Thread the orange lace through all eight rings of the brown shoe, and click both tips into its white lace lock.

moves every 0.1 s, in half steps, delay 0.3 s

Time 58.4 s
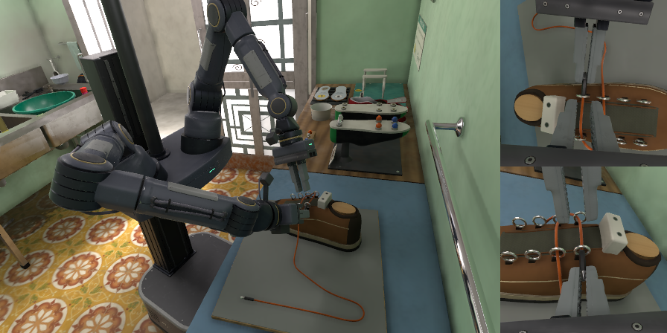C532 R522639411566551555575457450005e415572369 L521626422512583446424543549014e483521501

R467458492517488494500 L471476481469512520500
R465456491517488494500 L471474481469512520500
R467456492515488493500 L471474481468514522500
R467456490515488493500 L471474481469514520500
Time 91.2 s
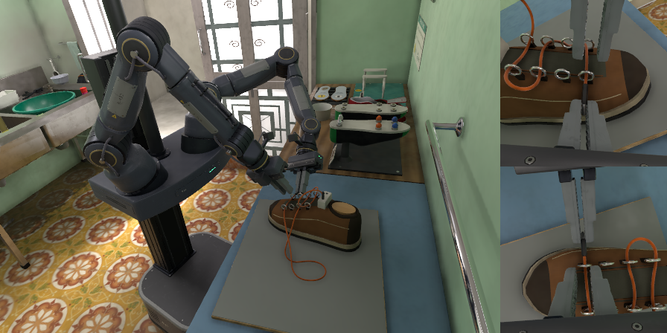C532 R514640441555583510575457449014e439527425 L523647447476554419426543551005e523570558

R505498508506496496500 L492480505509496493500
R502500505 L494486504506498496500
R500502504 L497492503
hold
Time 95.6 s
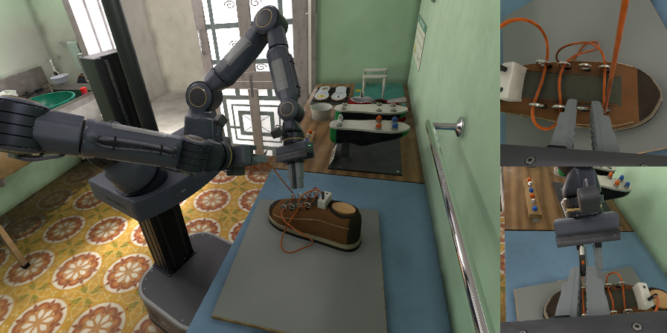C532 R496604432565545561576463447005e387545377 L519637437502578438425542551014e506531522

R449424449522492493500 L494522470510494491500
R448422446524490492500e443510504 L501528481
R448420446524490492500e449514504 L502522488
R445422447524490492500e456514505 L503512497
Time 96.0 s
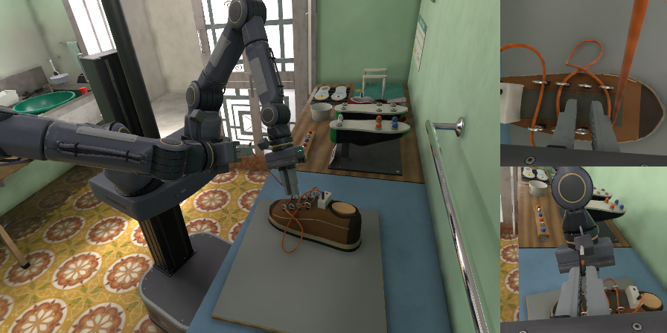C532 R487591423564533570577467445005e374545378 L515638430514585448426543551014e492525502

R445420447524490492500e462510505
R443418447524492492500e467512503 L499500502
R449428449524492494500
R477490464510496495500
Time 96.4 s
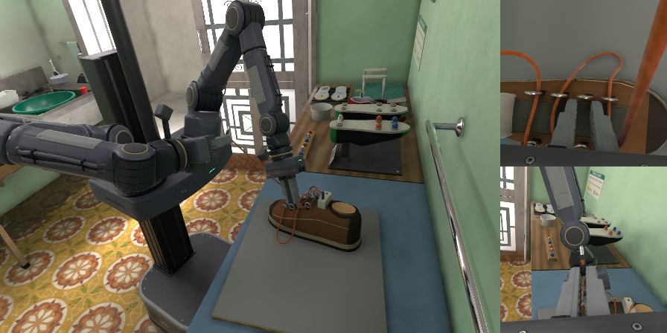C532 R475575411560518578579472445005e364547380 L516642427515585450425543551014e493527499

R510566485494500498500
R531610497485504501500 L499498502
R535620498480506503500e526544469
R533618497480506503500
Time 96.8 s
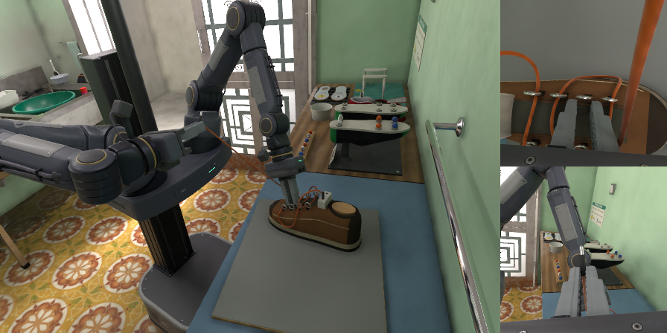C532 R468568402558506581580475445005e362551378 L516642427515585449425543551014e493527498

R533618497480506501500
R533616497480506501500
R533618497480508503500
R531616497480508503500e530550477
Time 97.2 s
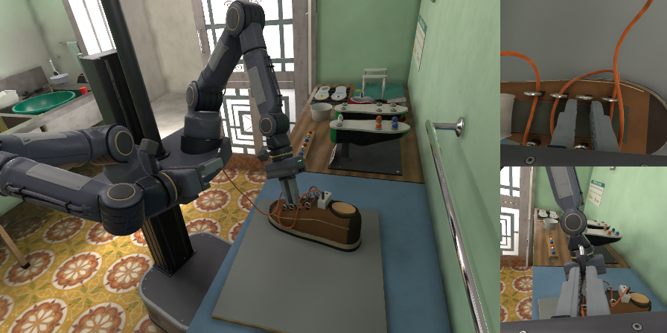C532 R475592401560517578578469446005e368561371 L516642427515585449425543551014e493527499

R533618497480506501500
R536612501480506501500
R543604510479508505500
R553578535478510507500
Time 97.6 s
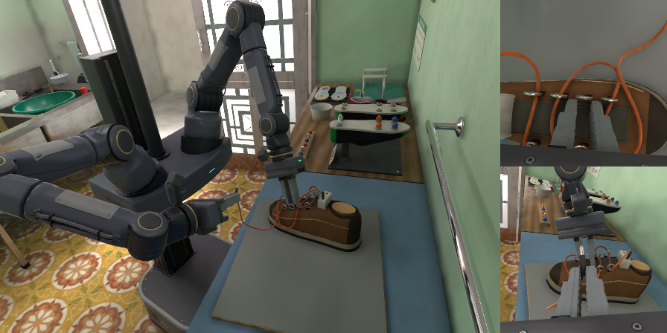C532 R482617400564528572576462447005e374572366 L516642427515585449425543551014e493527499

R564544558478510509500
R567508577479510509500
R565484578483508511500
R554490565488508508500
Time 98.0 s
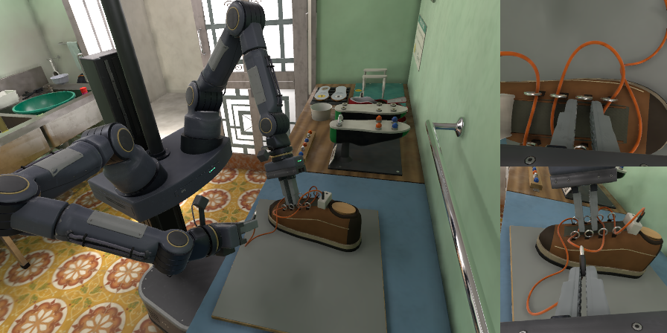C532 R492636404566539564575457449005e386576364 L516642427515585450425543551014e493527499

R545508540492506505500
R532526516
R524536498497500501500
R517542489
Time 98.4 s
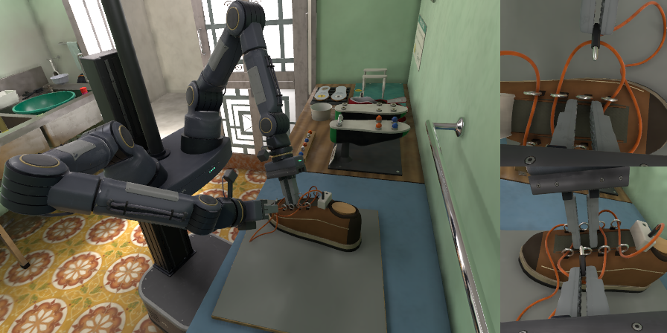C532 R504636417567550556575457449005e401567367 L516642427515585449425543551014e493527499

R515542489
R509526493
R503510499
R499500502
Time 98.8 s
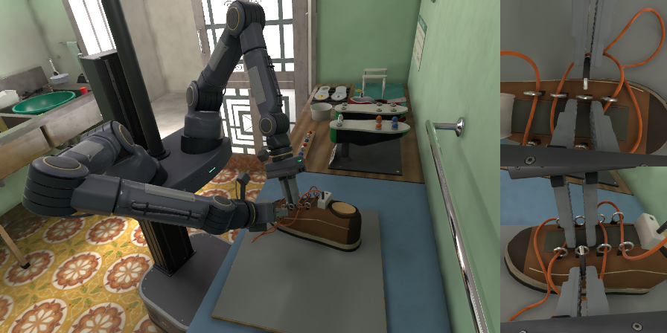C532 R510643417566551555575457450005e407574367 L516642427515585449425543551014e493527499

hold
hold
hold
L501498503
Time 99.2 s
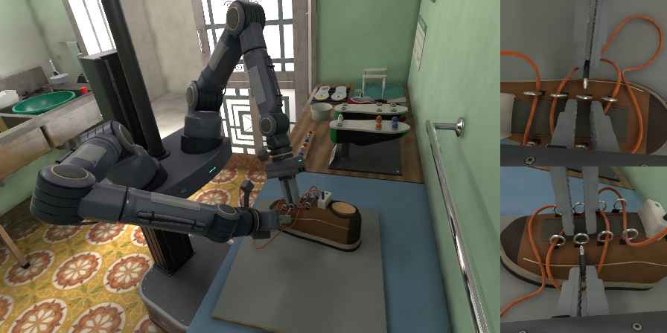C532 R511646416566551555575457450005e407575366 L516642427515585449425543551014e493527499

R501498503
L501498503
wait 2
R504494512497502501500
R509492522
R510490530497502501500 L499500502
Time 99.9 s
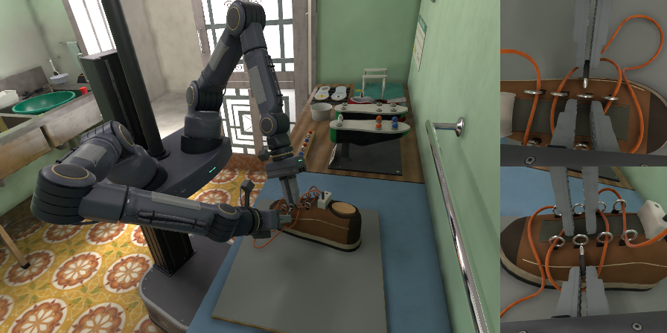C532 R511646416566551555575457450005e407575367 L516642428515585449425543551014e493527499

R510492525
R507492520
R506494513
hold
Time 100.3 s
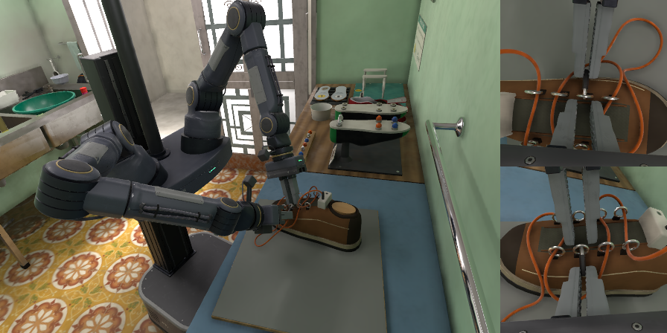C532 R513645420567552553574457449005e411572368 L516642428515585449425543551014e493527499

hold
hold
L497498501500500500486
hold
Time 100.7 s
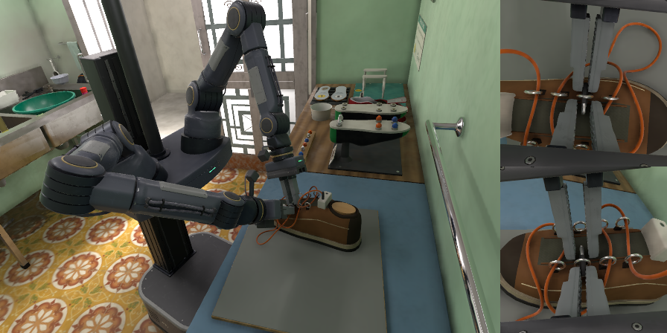C532 R514644422567553553574457449005e412572369 L516642428515585449425543551014e493527499

hold
hold
hold
R499498502 L499500502
R499498502500500500510
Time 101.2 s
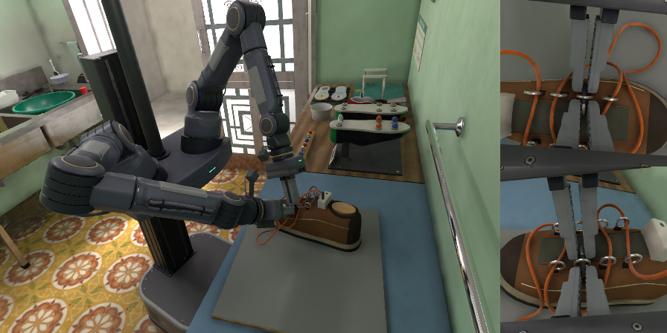C532 R514644422567552553574457449005e412572369 L516642427515585450425543551005e493527499

R499498502500500500509
hold
hold
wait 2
R496492505 L502496507
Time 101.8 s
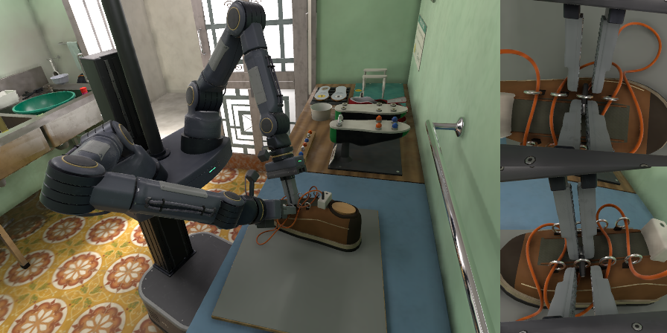C532 R514644422567553553575457449014e412571369 L516643427515585450425543551005e493527499

R491478507 L506492517
R486468510 L510490525
R485464511 L511490528
R492474514494502504500 L508492524494502504500
R505488521483508511500 L503492516485508511500
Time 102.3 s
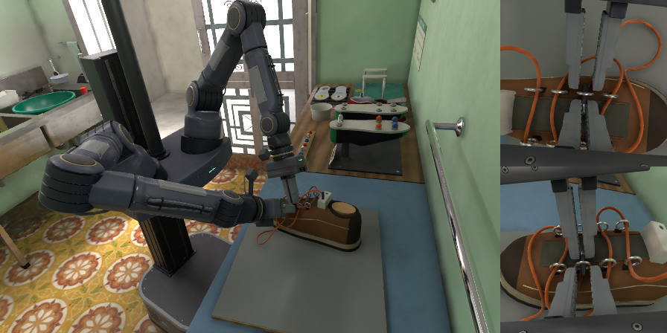C532 R513641423567552553574457449014e411568369 L517642429515585450425543551005e494527501

R515500527477514517500 L502490511477514517500
R517502528474516518500 L500488511474516518500
R514500520477512515500 L498486510475514514500
R510498512486508508500 L498486506484508509500
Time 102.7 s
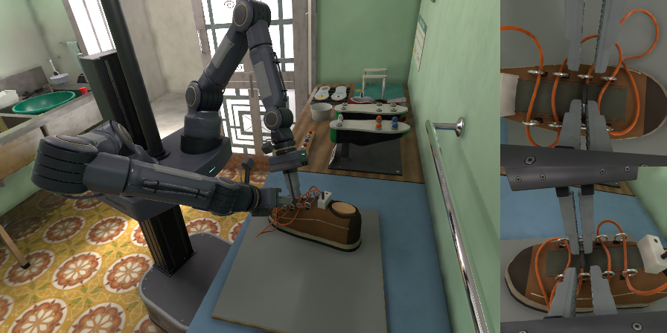C532 R512637426566559547575457450014e417555376 L518640433509582444425543551005e504531515

R504500506 L497492503492504505500
hold
hold
L498498499
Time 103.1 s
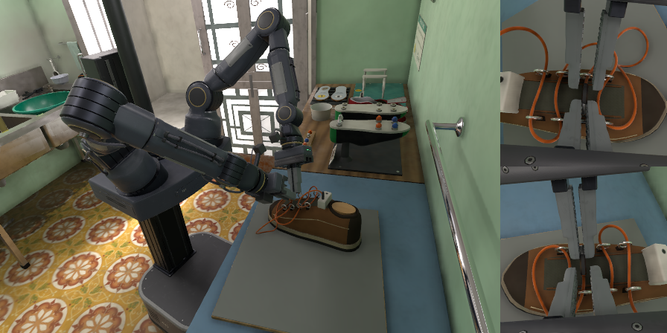C532 R515638430563570533574457449014e425543388 L519638435497574433425543551005e514540530

R497498501500500500486
hold
hold
hold
hold
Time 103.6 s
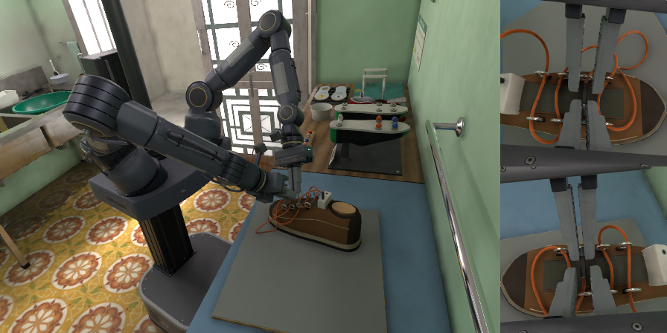C532 R515638430563570533574457449014e425543388 L519638435496573432425543551005e514540530

hold
L497498501500500500510
L497498501500500500509
hold
R500500500
hold
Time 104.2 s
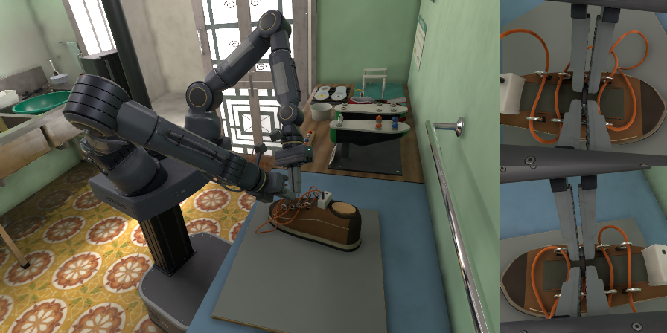C532 R515638430563570533574457449005e425543388 L519638435496573432425543551005e514540530

hold
R497500501494502504500 L502500505494504504500
R498504499486508510500 L511502517483510511500e543576578
R500506500477512515500 L521504529474514518500e554616612
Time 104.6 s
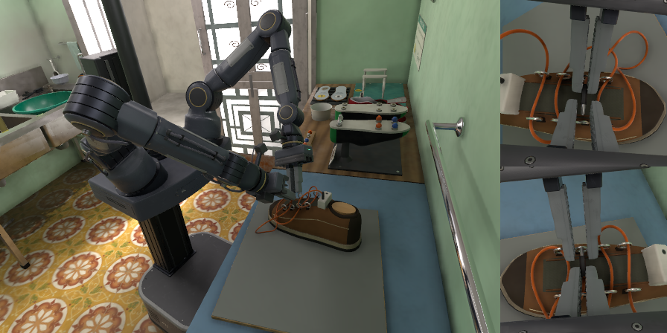C532 R515638430563570533574457449005e425543388 L518638435496573432425543551014e514540530

R503508499475514516500 L523502534469516520500e542630614
R501504496475514516500 L521508523472516517500e528622585
R498506493477514517500 L520522510478512513500e521612551
R498500495481512512500 L513526499486508508500e515578523
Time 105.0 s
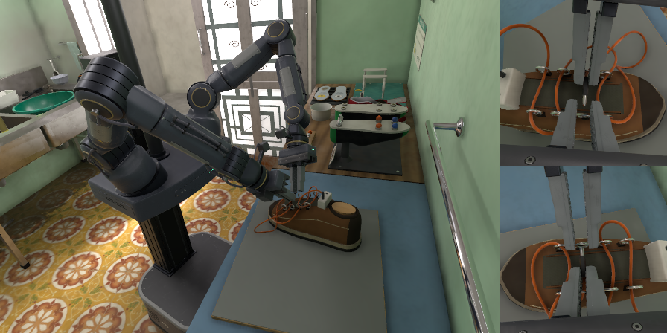C532 R516639430559577522575457450005e433533405 L521639438485564424425543551014e522559549

R499500497 L505514498e507536503
Le502510501
R497500497
hold
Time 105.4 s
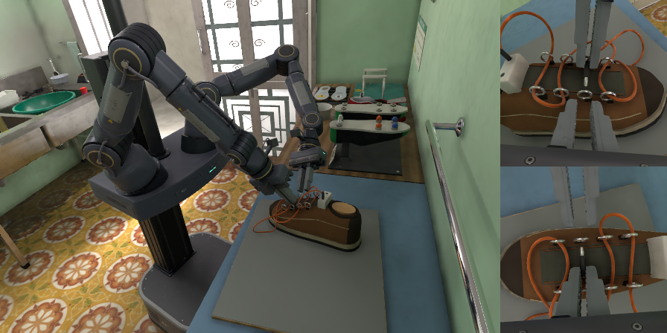C532 R516640429553585505575457449005e439527426 L525643441474551418426543551014e525575556

hold
hold
hold
R496498499 L496498499
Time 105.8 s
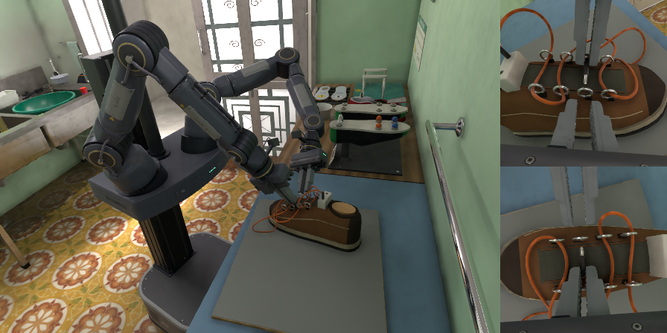C532 R516640429553585505575457449005e439527426 L525643440474551418426543551014e525575556

hold
L496498499
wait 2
R505502510503498499500 L495500496
R514506520506498496500 L494502493
R519508524 L495504492
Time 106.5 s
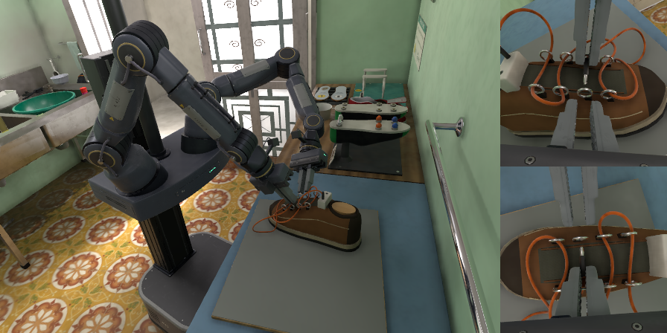C532 R516640429553585505575457450005e439527426 L525643440474551418426543551014e525575556

R518506522 L495504492
R511504517 L494502493
R507502511 L494502493
hold
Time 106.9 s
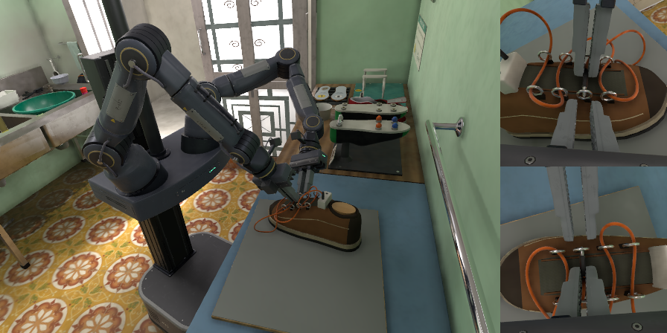C532 R519642432554584508574457449005e441529425 L525643439474551418426543551014e526576554

hold
hold
R497498501500498500500 L498498499500500500486
hold
